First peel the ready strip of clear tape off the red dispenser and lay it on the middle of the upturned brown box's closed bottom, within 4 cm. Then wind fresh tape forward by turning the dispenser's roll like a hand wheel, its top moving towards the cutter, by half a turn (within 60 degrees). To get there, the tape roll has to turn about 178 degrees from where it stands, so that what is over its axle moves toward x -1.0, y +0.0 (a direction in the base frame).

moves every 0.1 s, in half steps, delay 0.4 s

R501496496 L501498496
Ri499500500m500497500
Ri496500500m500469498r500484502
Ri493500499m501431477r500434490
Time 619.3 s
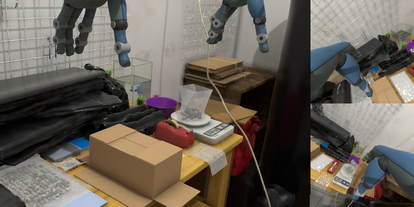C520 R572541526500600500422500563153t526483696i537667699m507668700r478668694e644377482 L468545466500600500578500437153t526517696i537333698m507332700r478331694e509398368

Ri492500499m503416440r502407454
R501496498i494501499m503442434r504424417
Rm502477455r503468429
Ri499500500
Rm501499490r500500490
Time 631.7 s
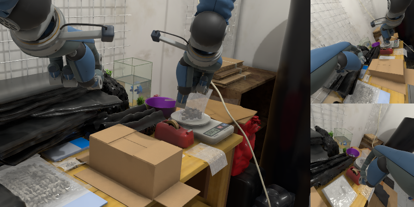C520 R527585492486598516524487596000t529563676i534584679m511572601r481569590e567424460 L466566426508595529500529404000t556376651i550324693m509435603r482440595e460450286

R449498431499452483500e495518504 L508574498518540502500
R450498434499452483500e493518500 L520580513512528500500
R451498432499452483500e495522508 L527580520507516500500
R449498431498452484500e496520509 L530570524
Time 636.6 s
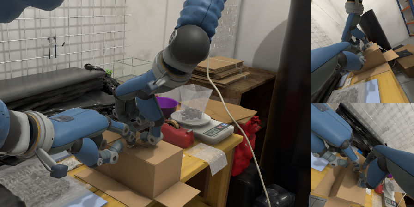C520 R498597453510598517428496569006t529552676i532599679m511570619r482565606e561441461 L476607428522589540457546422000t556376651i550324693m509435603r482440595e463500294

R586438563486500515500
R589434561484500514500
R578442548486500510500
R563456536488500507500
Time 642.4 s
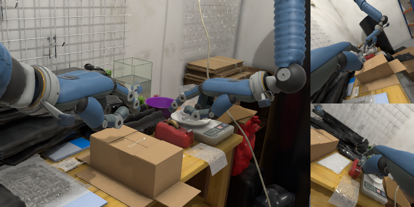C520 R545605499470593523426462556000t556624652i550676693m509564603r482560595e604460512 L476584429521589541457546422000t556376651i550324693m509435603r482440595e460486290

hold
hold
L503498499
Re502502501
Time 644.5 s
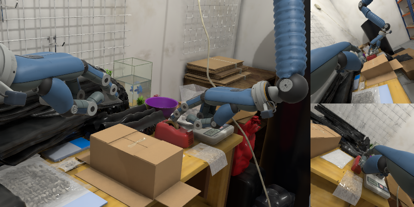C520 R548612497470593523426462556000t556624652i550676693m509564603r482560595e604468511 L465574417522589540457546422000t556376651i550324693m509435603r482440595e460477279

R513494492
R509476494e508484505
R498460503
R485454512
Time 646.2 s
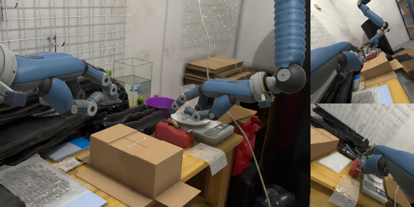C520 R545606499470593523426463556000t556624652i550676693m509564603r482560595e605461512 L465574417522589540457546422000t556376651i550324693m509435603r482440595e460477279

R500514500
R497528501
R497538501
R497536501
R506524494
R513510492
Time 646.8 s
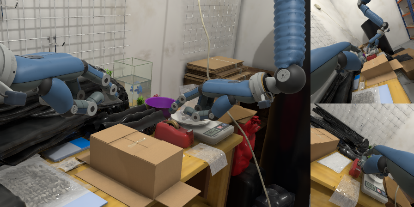C520 R545606499470593523426463556000t556624652i550676693m509564603r482560595e604461512 L465574417522589540457546422000t556376651i550324693m509435603r482440595e460477279

R520504487
R521502485i500497501
R521504485
R520506487i500496502
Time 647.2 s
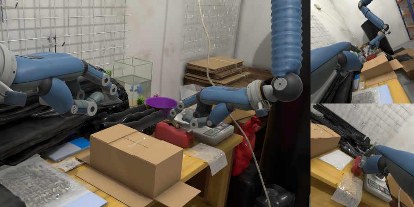C520 R544612499470593523426462556000t556624652i550677693m509564603r482560595e603467511 L465574418522589540457546422000t556376651i550324693m509435603r482440595e460477279

R520510487i500496502
R520512487i500495502
R520514487
R519512489
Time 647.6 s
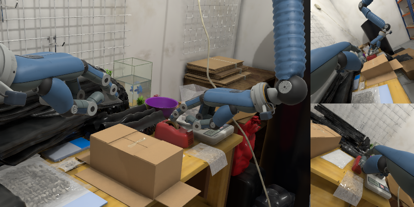C520 R547613497469592523426462556000t556624652i550678692m509564603r482560595e603469511 L465574417522589540457546422000t556376651i550324693m509435603r482440595e460477279

R514498493
R509480497
R498464503i500497501
R485454512i500501500e507448507
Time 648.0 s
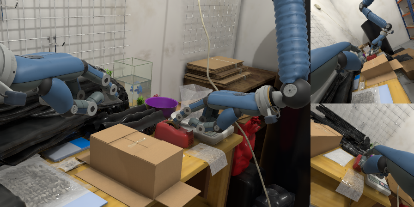C520 R550614495469592523426461556000t556624652i550676693m509564603r482560595e603472511 L465574417522589540457546422000t556376651i550324693m509435603r482440595e460477279

R471458522i500502499
R463468531i500502499
R469480525
R482488517i500501500
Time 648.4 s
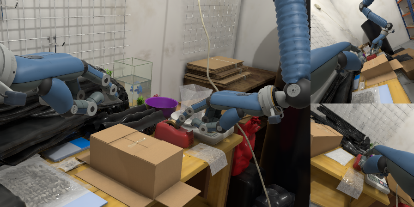C520 R551613494469592523426462556000t556624652i550673694m509564603r482560595e604470511 L465574418522589540457546422000t556376651i550324693m509435603r482440595e460477279

hold
hold
hold
hold
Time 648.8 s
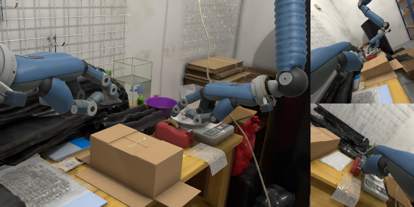C520 R546608498470593523426463556000t556624652i550675693m509564603r482560595e604463512 L465574417522589540457546422000t556376651i550324693m509435603r482440595e460477279

R502510501
R499522502
R499532502
R500532500
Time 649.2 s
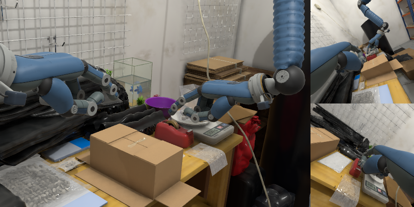C520 R545607499470593523426463556000t556624652i550676693m509564603r482560595e604462512 L465574417522589540457546422000t556376651i550324693m509435603r482440595e461477279

R507522497
R510510495
R515504491i500499500
R515502491
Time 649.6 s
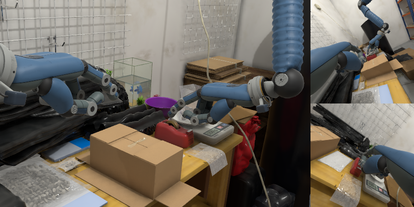C520 R545610499470593523426463556000t556624652i550676693m509564603r482560595e604465511 L465574417522589540457546422000t556376651i550324693m509435603r482440595e461477279

R517502489
R515502491i500496502
R517504489i500495502
R515504491
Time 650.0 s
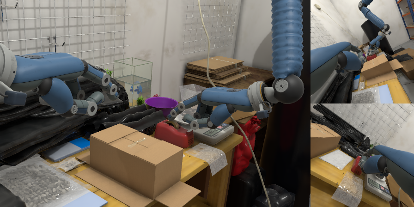C520 R545613498470592523426462556000t556624652i550678692m509564603r482560595e603468511 L465574417522589540457546422000t556376651i550324693m509435603r482440595e461477279

R517506489i499495502
R515504491i499495502
R514492493
R510478495
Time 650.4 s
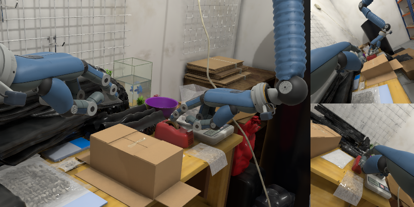C520 R547613497469592523426462556000t556624652i550678692m509564603r482560595e603469511 L465574417522589540457546422000t556376651i550324693m509435603r482440595e460477279

R506468499
R498466503i500502499
R483472515i501503499
R470478524
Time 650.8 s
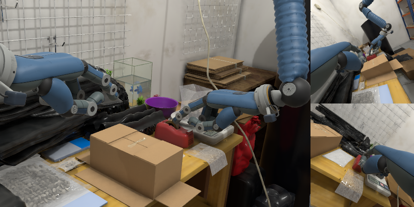C520 R549613495469592523426462555000t556624652i550674694m509564603r482560595e604470511 L465574417522589540457546422000t556376651i550324693m509435603r482440595e460477279

R470484524
R483488515
hold
hold
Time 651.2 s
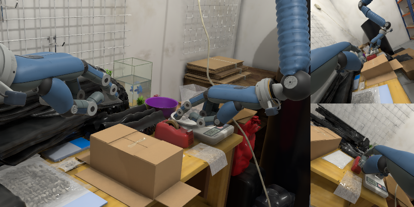C520 R549609496470593523426462556000t556624652i550674694m509564603r482560595e604465512 L465574417522589540457546422000t556376651i550324693m509435603r482440595e460477279

hold
hold
R500510500
R499522502
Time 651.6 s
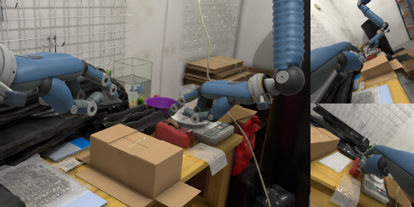C520 R545607499470593522426463556000t556624652i550675694m509564603r482560595e604462511 L465574418522589540457546422000t556376651i550324693m509435603r482440595e460477279

R499532502
R502532501e498536499
R504522498
R507510497
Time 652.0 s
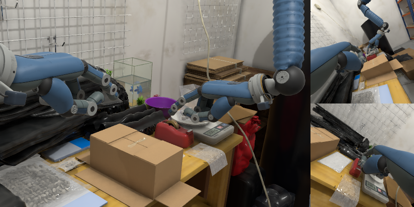C520 R545608499470593523426463556000t556624652i550675694m509564603r482560595e604462511 L465574417522589540457546422000t556376651i550324693m509435603r482440595e461477279

R508504495
R510502495i499498500
R510500495i499497501
R510500495i499496501
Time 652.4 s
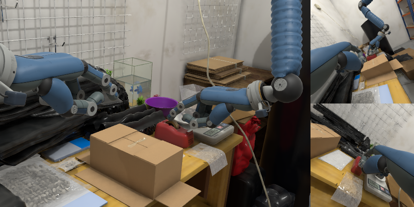C520 R544612499470593523426462556000t556624652i551677693m509564603r482560595e603467511 L465574418522589540457546422000t556376651i550324693m509435603r482440595e460477279

R510500495
R510500495i500495502
R510502495i500495502
R510500495
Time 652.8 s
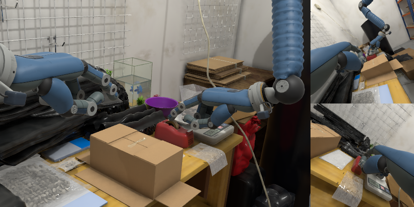C520 R545613498469592523426462556000t556624652i550678692m509564603r482560595e604468511 L465574417522589540457546422000t556376651i550324693m509435603r482440595e460477279

R510488495i499495502
R512472493
R519456489
R529442481i500500501
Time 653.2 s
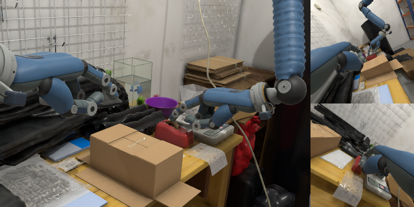C520 R546613497469592523426462555000t556624652i550677692m509564603r482560595e604469511 L465574417522589540457546422000t556376651i550324693m509435603r482440595e460477279

R543428471i501502499
R549416465i501503499
R554408461
R554408461
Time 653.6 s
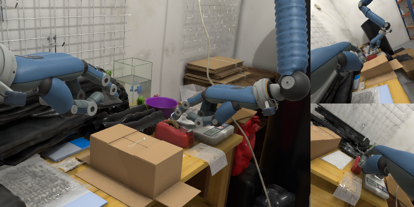C520 R548609496470593523426462556000t556624652i549673694m509564603r482560595e604466512 L465574418522589540457546422000t556376651i550324693m509435603r482440595e460477279

R548418467e528442509
R539434473
R525458483
R515478491
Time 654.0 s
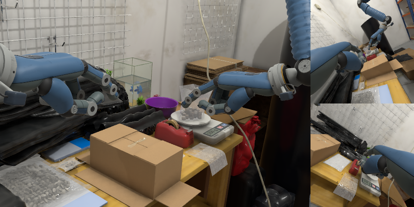C520 R556596491470593523426462556000t556624652i550676693m509564603r482560595e607457513 L465574417522589540457546422000t556376651i550324693m509435603r482440595e460477279

hold
hold
hold
hold
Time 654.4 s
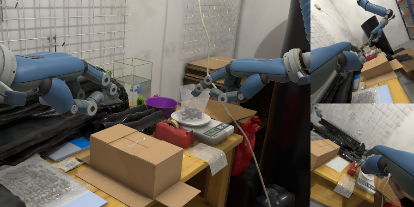C520 R561586486470593523426462556000t556624652i550676693m509564603r482560595e611449514 L465574417522589540457546422000t556376651i550324693m509435603r482440595e460477279

hold
hold
hold
hold
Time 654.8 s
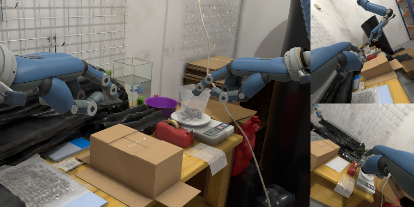C520 R562585486470593523426463556000t556624652i550676693m509564603r482560595e611449514 L465574418522589540457546422000t556376651i550324693m509435603r482440595e460477279

hold
hold
hold
hold
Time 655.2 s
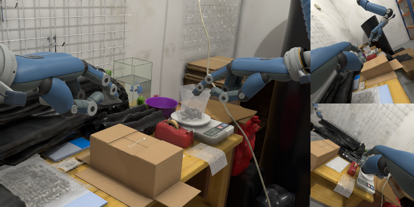C520 R562585486470593523426463556000t556624652i550676693m509564603r482560595e611449514 L465574418522589540457546422000t556376651i550324693m509435603r482440595e460477279

done
